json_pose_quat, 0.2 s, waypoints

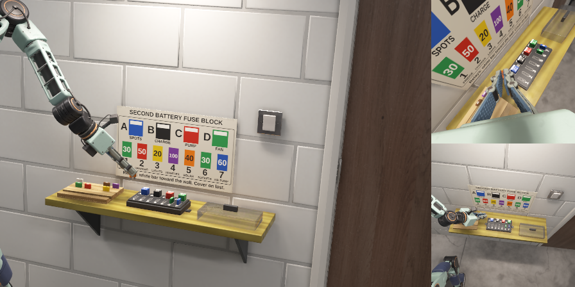R 340 -458 840, 40 -58 -71, -82 -58 1, 5. Base. Camera -1355 -839 1355, 97 6 -23, 8 -100 6
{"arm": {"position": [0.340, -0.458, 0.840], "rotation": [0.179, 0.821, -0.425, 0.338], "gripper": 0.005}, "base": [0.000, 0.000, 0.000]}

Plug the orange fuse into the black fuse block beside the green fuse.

{"arm": {"position": [0.324, -0.487, 0.841], "rotation": [0.146, 0.856, -0.353, 0.349], "gripper": 0.000}}
